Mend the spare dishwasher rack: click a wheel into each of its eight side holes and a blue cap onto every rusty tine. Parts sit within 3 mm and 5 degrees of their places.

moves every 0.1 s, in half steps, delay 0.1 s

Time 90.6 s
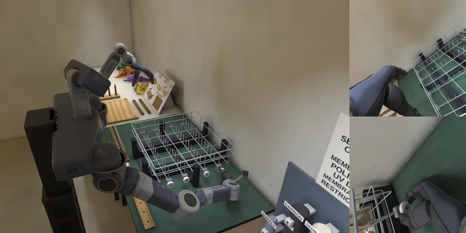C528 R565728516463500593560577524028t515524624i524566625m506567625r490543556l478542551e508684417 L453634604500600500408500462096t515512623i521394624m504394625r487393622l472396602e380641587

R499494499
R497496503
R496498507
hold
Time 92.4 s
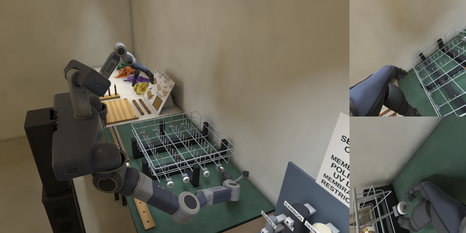C528 R565727514463500593560577524046t515516624i524577625m506577625r490541560l478540555e507684414 L453634604500600500408500462096t515512623i521394624m504394625r487393622l472396602e380641587

R481476491e505486470
R483484499l500500502e506490486
R488492508r500500501
R485496519
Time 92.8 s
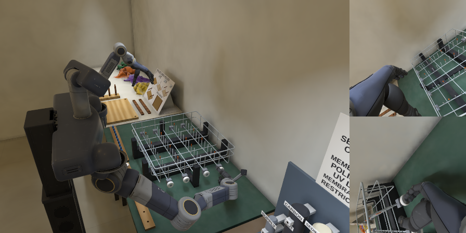C528 R561722512463500593560577524046t515516624i524577625m506577625r490540565l479539559e508682406 L453634604500600500408500462096t515512623i521394624m504394625r487393622l472396602e380641587

R475494532
R462492544501496501500
R453492552
R452492551
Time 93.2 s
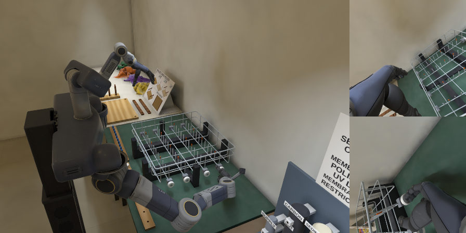C528 R561722514466501594561576521046t515516624i524578625m506578624r490540566l479539560e508682406 L454633602500600500407500462096t515512623i521394624m504394625r487393622l472396602e380641587

Rm500500502
Ri499499501m500500503
hold
R458494542
